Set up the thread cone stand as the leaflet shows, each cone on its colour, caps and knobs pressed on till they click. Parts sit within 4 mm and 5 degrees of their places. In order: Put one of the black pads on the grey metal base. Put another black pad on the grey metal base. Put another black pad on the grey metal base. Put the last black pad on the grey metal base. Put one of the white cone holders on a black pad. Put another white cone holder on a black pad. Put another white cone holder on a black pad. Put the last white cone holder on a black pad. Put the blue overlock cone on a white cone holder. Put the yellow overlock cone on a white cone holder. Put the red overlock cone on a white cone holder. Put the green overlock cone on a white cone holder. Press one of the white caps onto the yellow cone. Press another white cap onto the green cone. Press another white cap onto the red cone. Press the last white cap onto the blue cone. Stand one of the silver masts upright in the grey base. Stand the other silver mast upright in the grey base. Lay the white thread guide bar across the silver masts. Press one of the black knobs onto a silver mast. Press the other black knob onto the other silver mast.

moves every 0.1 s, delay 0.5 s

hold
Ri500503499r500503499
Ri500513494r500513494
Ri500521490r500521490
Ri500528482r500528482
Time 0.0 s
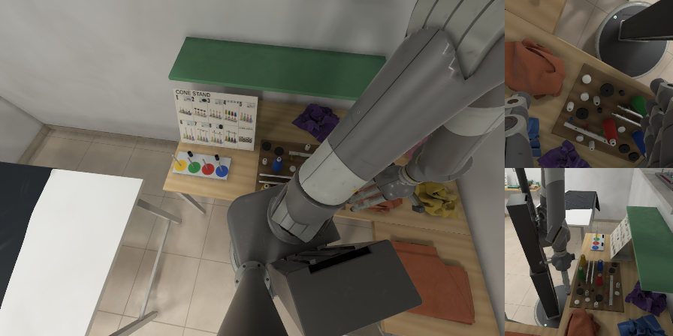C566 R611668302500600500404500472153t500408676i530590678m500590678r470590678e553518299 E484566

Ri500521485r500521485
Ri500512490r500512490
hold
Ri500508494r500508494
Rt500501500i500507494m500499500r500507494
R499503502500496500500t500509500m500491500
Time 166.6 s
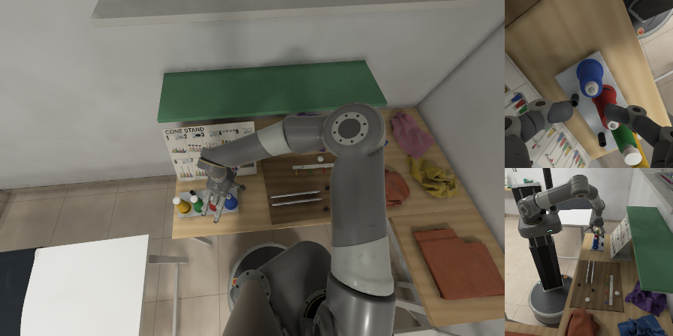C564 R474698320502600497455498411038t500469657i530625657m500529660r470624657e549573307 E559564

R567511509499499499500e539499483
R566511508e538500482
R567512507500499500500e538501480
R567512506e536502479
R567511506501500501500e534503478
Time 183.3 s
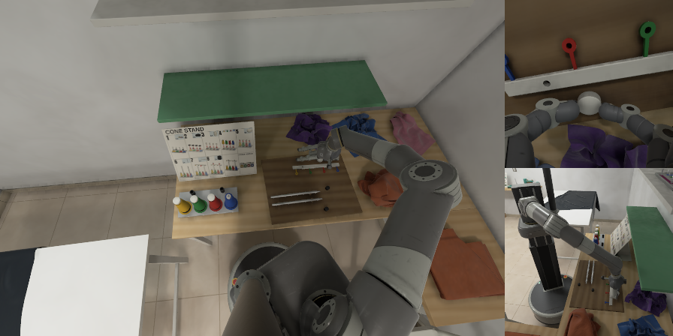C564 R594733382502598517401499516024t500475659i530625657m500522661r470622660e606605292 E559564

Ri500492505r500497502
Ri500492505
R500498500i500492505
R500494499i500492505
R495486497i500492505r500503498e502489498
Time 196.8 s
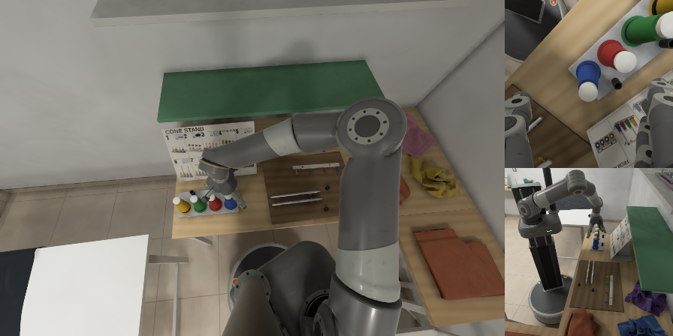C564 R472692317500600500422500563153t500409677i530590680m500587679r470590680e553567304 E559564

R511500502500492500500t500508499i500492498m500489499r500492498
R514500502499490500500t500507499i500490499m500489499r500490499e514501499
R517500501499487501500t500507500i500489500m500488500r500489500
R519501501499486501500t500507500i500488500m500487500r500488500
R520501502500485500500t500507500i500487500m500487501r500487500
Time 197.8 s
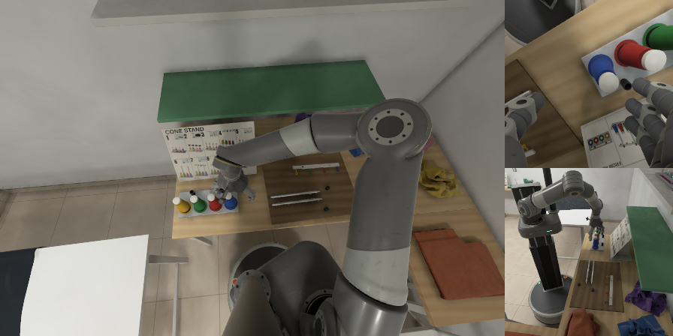C564 R482692318499600499408500539108t500429676i530564678m500559678r470564678e561567302 E559564

R520504501500484500500t500511500i500488500m500488500r500488500
R521505501500485500500t500511500i500488500m500488500r500488500
R520505501499485500500t500511500i500488500m500488500r500488500
R520506501499485500500t500512500i500488500m500488500r500488500
R520507500500485500500t500512500i500488500m500494500r500488500
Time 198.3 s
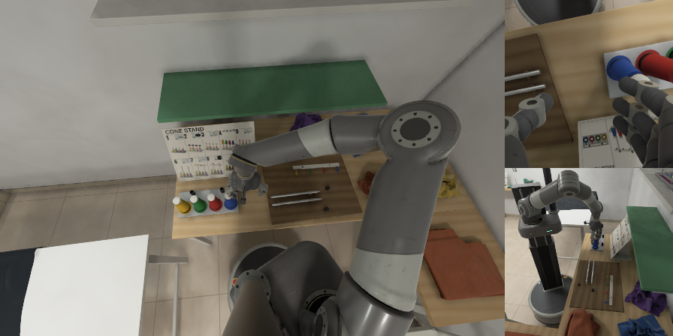C564 R494693320499600498400499510078t500440676i530546678m500542678r470546678e570565299 E559564

R521507500500485500500t500512500i500489500m500495500r500489500
R520506500500485500500t500513500i500495500m500496500r500495500
R520506500500484500500t500513500i500496500r500496500
R520507500500484500500t500513500m500498500r500498500
R520507500500485500500t500503499i500498500m500498500e512503495
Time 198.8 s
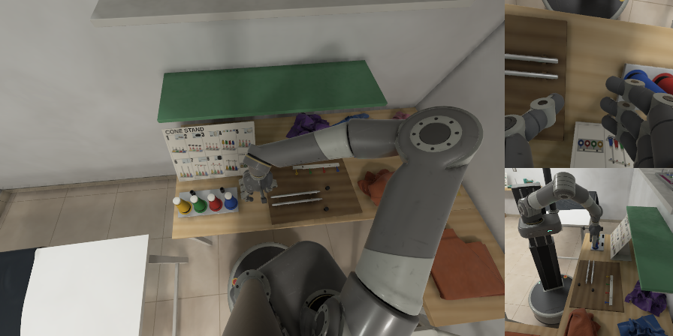C564 R505696320499600497402499480046t500455676i530529678m500524678r470529678e578566297 E559564

R520507500500485500500t500509496i500494498m500495498r500494498e512503495
R520507500500485500500t500503500i500499500m500499500r500499500e511502495
R520507499500485500500t500510498i500496499m500497499r500496499e510501495
R520507499500485500500t500515496i500494498m500494498r500494498e510501494
R520507500500485500500t500499501i500501501m500502501r500501501e510501494
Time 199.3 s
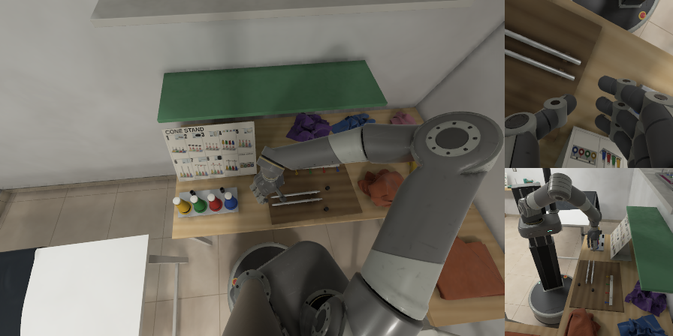C564 R517700320500600497413498451024t500473676i530520678m500520678r470520678e585566294 E559564

R520507500500485500500t500497502i500504501r500503501e510501494
R520507500500484500500r500505502e509501495
R520507499501484500500e511501494
R520507499501485500500i500501500
R521507499500485500500
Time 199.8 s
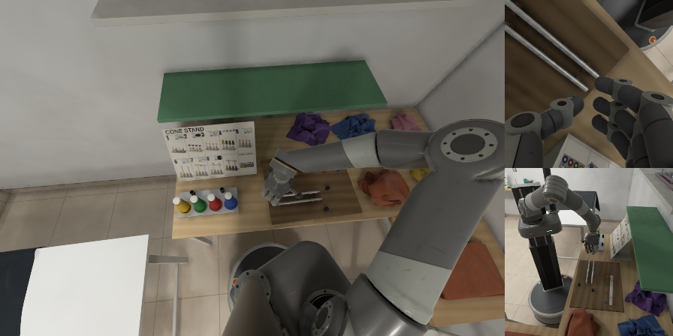C564 R528704320501600497431498428007t500484673i530515676m500514676r470515676e591567291 E559564

R520507500500485501500
R520507499500485501500
R520507499501485500500
R520507499501485500500
R520508499500485500500
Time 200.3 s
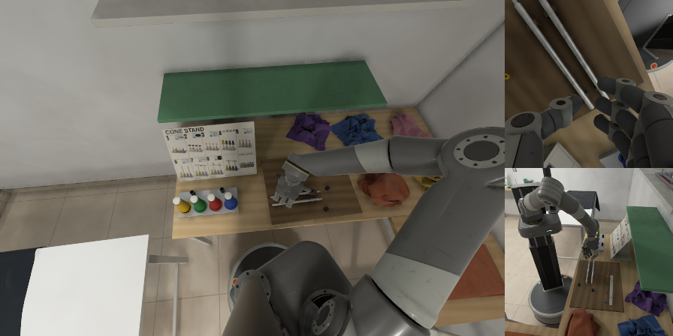C564 R539708320501600498456498410017t500479676i530520678m500519678r470519678e597568288 E559564

R519507499501485500500
R518506499501487500500
R516505498501488500500e509504493
R513505499500490500500e509504494
R511504499500492500500e505502496
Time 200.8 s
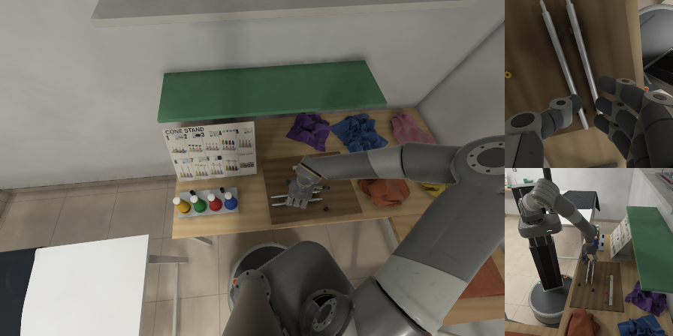C564 R550712320501600498484498401017t500479676i530520678m500519678r470519678e602568284 E559564

R508503500501494500500e503500497
R505502499500496500500e502500498
R503501499500498500500
hold
hold
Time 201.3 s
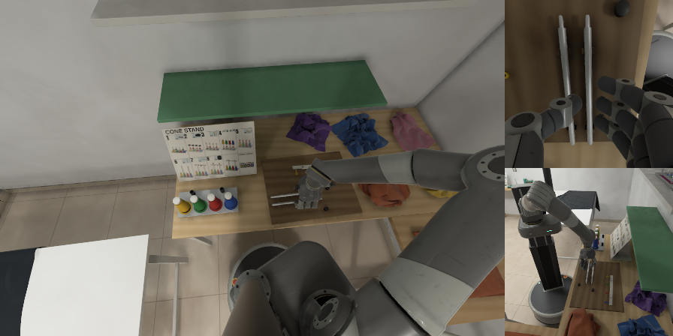C564 R559716319500600499507499400017t500479676i530520678m500519678r470519678e607570280 E559564

hold
R502508501
R503518501
R502526500
R501528500
R500522500
